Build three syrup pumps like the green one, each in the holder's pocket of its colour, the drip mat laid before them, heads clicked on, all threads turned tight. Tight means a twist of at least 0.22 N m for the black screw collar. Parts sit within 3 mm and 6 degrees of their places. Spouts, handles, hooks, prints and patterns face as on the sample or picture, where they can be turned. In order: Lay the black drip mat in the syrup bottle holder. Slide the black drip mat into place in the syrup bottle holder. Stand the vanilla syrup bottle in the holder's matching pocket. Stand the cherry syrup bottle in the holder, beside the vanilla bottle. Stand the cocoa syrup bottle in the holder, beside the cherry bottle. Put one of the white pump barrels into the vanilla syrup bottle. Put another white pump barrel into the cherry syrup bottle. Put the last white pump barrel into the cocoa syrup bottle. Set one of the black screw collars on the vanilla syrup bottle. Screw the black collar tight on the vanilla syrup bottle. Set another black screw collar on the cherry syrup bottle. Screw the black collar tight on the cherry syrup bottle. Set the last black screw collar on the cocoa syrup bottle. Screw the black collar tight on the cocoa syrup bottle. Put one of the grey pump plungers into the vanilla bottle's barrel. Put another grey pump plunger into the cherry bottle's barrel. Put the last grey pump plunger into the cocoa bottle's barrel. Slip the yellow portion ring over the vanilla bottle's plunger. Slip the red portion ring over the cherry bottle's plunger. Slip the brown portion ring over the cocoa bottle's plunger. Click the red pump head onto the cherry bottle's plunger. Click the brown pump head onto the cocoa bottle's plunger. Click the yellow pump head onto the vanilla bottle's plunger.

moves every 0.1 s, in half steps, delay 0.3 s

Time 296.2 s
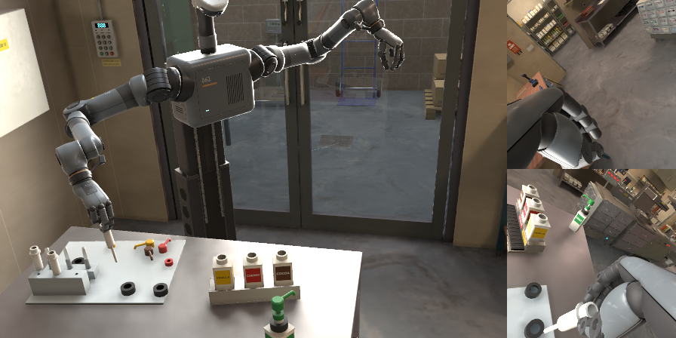C526 R380694577499600499565500424017t517529623i525562624m506563625r487542557e339646680 L616631724499600499412500548005t517464624i524443625m506443625r487460567e554632801

R608484486497500501500e513474436
R608484486e518468432
R607486488e525472428
R609486487
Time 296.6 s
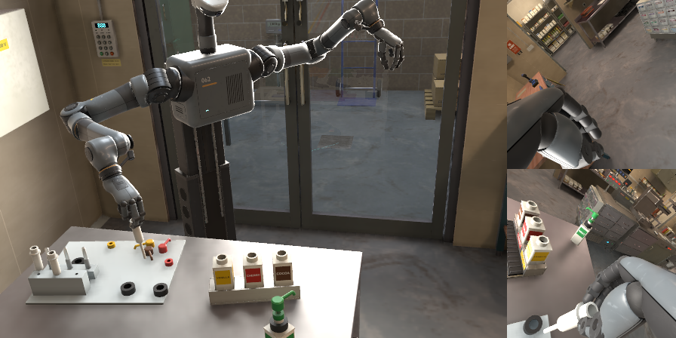C526 R403691574499600499564500424017t517529623i525562624m506563625r486542556e341643668 L616631724499600499412500548005t517464624i524443625m506443625r487460567e554632801

R608486486
R606486485498500499500
R606488485e556514428
R603488487e559540436
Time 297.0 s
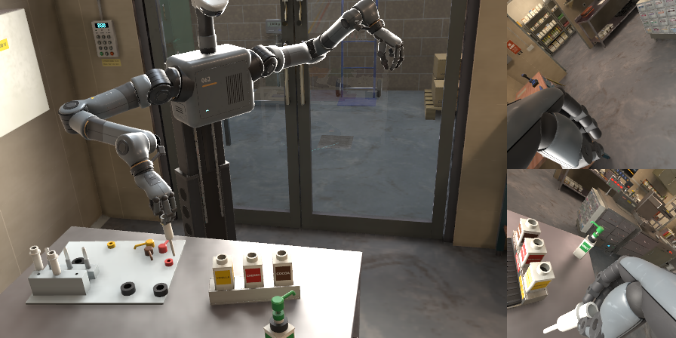C526 R426688571498600498565499424017t517529623i525562624m506563625r486542556e346636652 L616631724499600499412500548005t517464624i524443625m506443625r487460567e554632801

R596490488498500499500
R576494490496500498500
R554498494
R530500500498498499500t502512497m500492496
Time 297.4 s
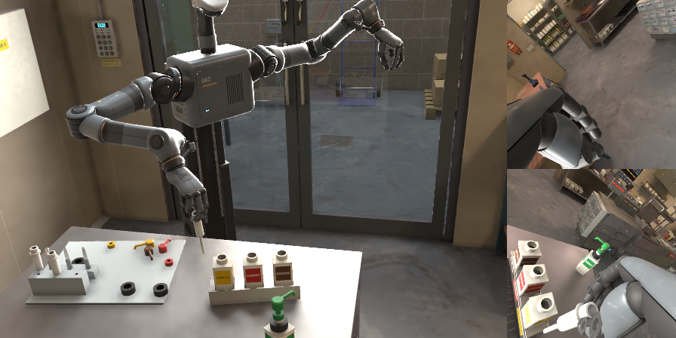C526 R449685568498600497564499423017t517529623i525562624m506563625r486542556e358638636 L616631724499600499412500548005t517464624i524443625m506443625r487460567e554632801

R511500500
hold
hold
hold
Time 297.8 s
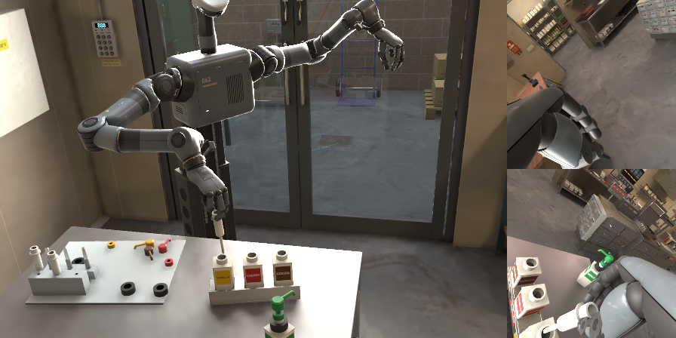C526 R461684566498600496565498424017t517529623i525562624m506563625r486542556e367644630 L616631724499600499412500548005t517464624i524443625m506443625r487460567e554632801

hold
R499508502496500505500
R498520504491500507500
R498538504493500506500
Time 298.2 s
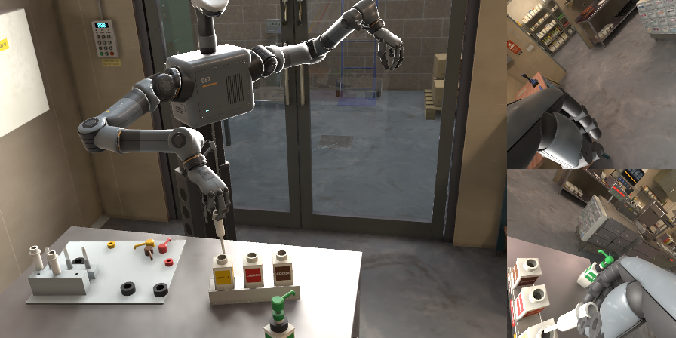C526 R462685566498600495565497424017t517529623i525562624m506563625r486542556e367645630 L616631724499600499412500548005t517464624i524443625m506443625r487460567e554632800

R499552502497500503500
R500556500
R500552500
R500542500
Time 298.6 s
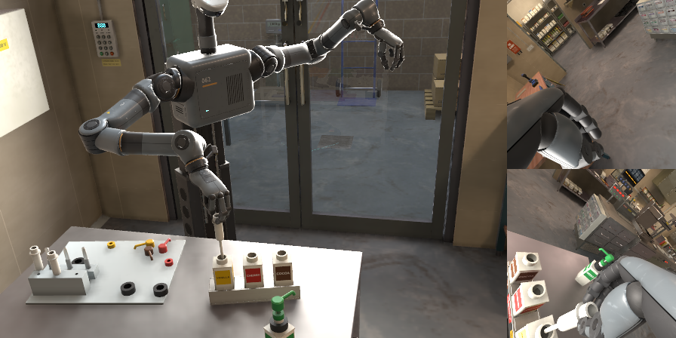C526 R461689566494599491565497424017t517529623i525562624m506563625r486542556e367646630 L616631724499600499412500548005t517464624i524443625m506443625r487460567e554632800

R499528502
R499512502
hold
R500500500
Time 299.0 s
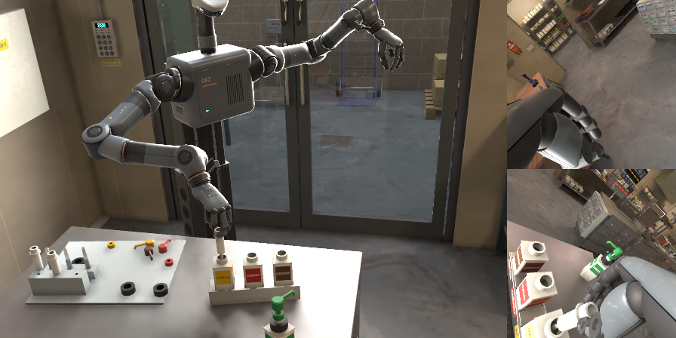C526 R461700566494599491565497424017t517529623i525562624m506563625r486542556e368652632 L616631724499600499412500548005t517464624i524443625m506443625r487460567e554632800

Ri500495499m500491496
hold
R498504499
R498510499
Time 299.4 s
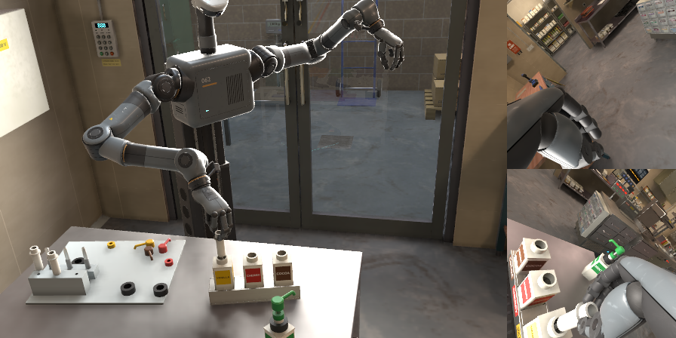C526 R461702566494599490565497424017t517529623i525562624m506563625r486542556e368652632 L616631724499600499412500548005t517464624i524443625m506443625r487460567e554632800

R498514499
R500514500
R500526500
R500540500
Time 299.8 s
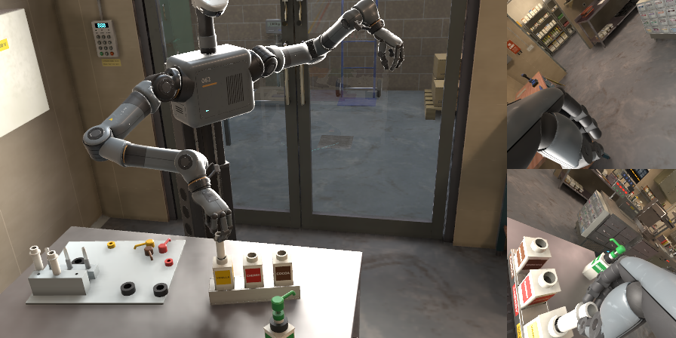C526 R461703566494599491565497424017t517529623i525562624m506563625r486542556e368653632 L616631724499600499412500548005t517464624i524443625m506443625r487460567e554632800

R500552500
R500554500
R499548502
R499534502
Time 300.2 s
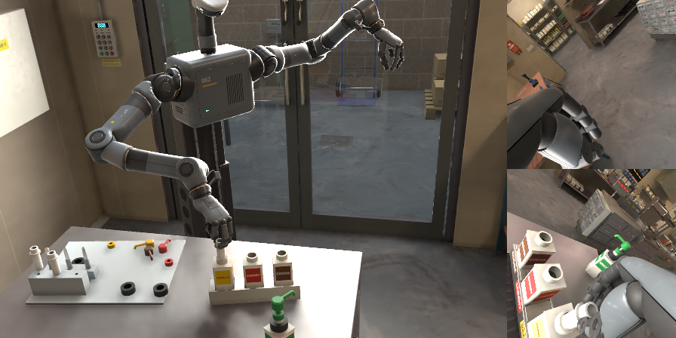C526 R461710566494599491565497424017t517529623i525562624m506563625r486542556e369656633 L616631724499600499412500548005t517464624i524443625m506443625r487460567e554632800

R500518500
hold
hold
hold
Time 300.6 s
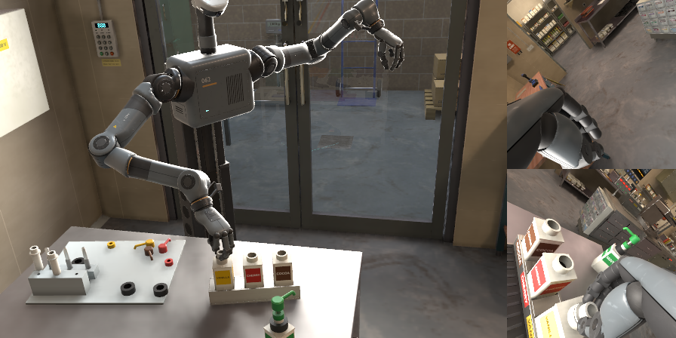C526 R461719566494599490565496424017t517529623i525562624m506563625r486542556e371661635 L616631724499600499412500548005t517464624i524443625m506443625r487460567e554632800

R500504500502500501500t501509498i500496499m500493497
Rt500503500i500499500m500498499
Rt500499500i500501500m500501500
Rt500499500i500502500m500502500
Rt500498500i500502500m500502500
Rt500497500i500503500m500503500
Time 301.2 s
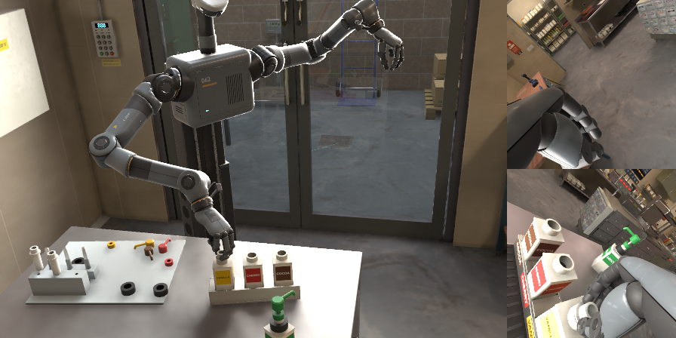C526 R461719566494599491565497424018t517528624i525562625m506563625r486542556e371661635 L616631724499600499412500548005t517464624i524443625m506443625r487460567e554632800

Rt500494500i501507500m500507500r500499502
R497502501t501489500i501510500m500509500r500499505
Rt501490500r500499505
Rt500496500r500499506
Rt500501500i500501500r500499505
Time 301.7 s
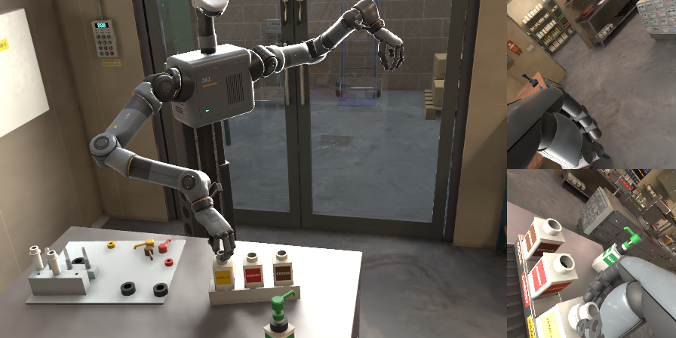C526 R461719566494599491565497424025t517525624i525566624m506567625r486542557e371661635 L616631724499600499412500548005t517464624i524443625m506443625r487460567e554632800

Rr500499504
Rr500500503
R501498498
R501494498500502500500r500500501
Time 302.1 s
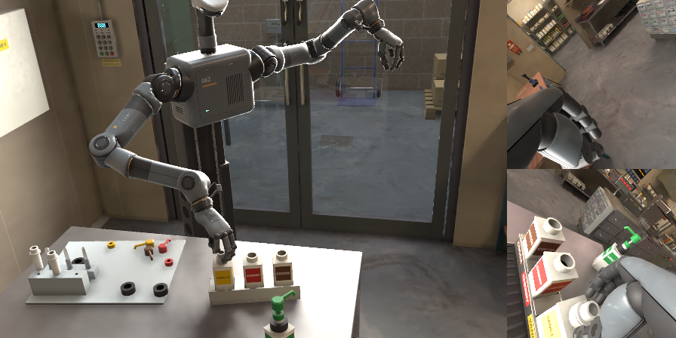C526 R461719567494599491565497424040t517517624i526574625m506574625r487541564e371661635 L616631724499600499412500548005t517464624i524443625m506443625r487460567e554632800

R498480499500504500500
R493464501500510500500e491482496
R474466504501522498500
R450476505503532499500
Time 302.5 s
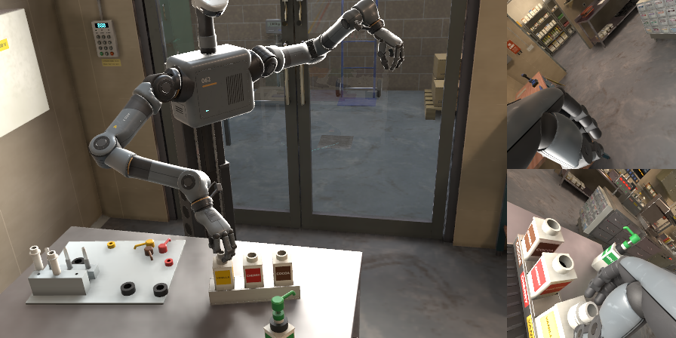C526 R461718566494599491564497424039t517519624i526574625m506574625r487540567e371661635 L616631724499600499412500548005t517464624i524443625m506443625r487460567e554632800

R421486508503536499500
R398486510503534499500
R389490512503532499500
R386492513501528498500
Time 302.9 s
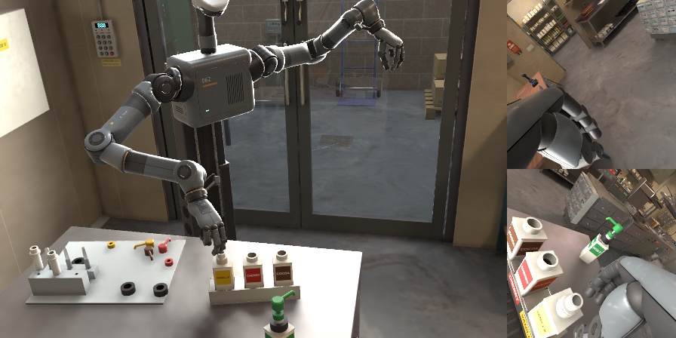C526 R453712567493600493550497413039t517519624i526574625m506574625r487540567e367658636 L616631724499600499412500548005t517464624i524443625m506443625r487460567e554632801

R389494512501526498500
R389496512503524499500
R391498513503522499500
R389498512502522501500
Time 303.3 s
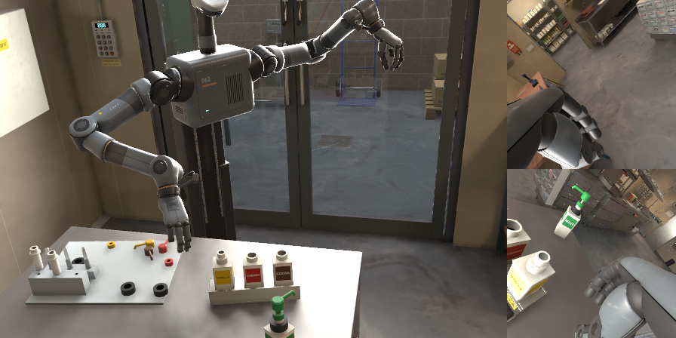C526 R429710570494600495529497404039t517519624i526574625m506574625r487540567e354649646 L616631724499600499412500548005t517464624i524443625m506443625r487460567e554632800

R386498513502524501500
R386500513500522500500
R386502513500522500500e478496569
R386500513500522500500e482492564
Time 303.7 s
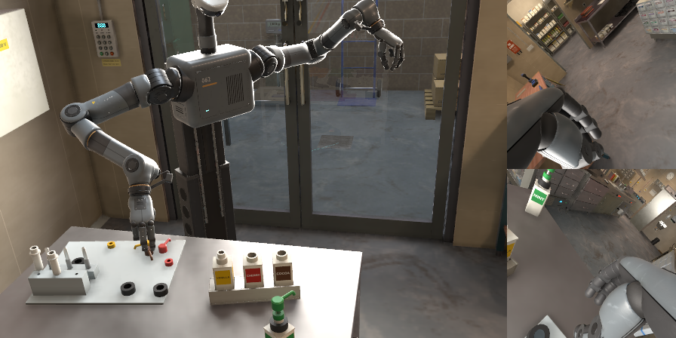C526 R406708572494600498512498401039t517519624i526574625m506574625r487540567e343642659 L616631724499600499412500548005t517464624i524443625m506443625r487460567e554632800

R389500512501522498500e487502562
R389502512501522498500e497532564
R387502511500524500500e506552563
R389504512500524500500e509542551
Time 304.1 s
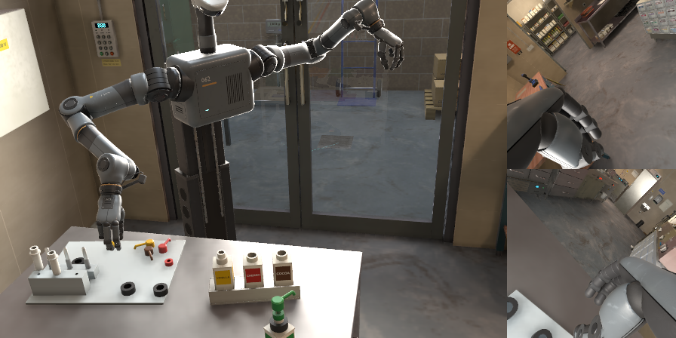C526 R381708575495600498496498400039t517519624i526574625m506574625r487540567e338640674 L616631724499600499412500548005t517464624i524443625m506443625r487460567e554632801

R389506512501526498500e512542544
R391506513501528498500e510530532
R392508514501530498500e508518523
R398510512501532498500e505510513
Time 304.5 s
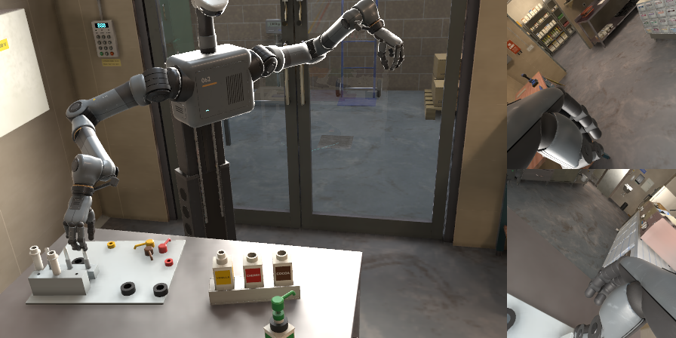C526 R357708578497600499478499402039t517519624i526574625m506574625r487540567e339648688 L616631724499600499412500548005t517464624i524443625m506443625r487460567e554632801

R421512508501532498500
R448512504500530500500
R473508502500524500500
R491506501498516499500
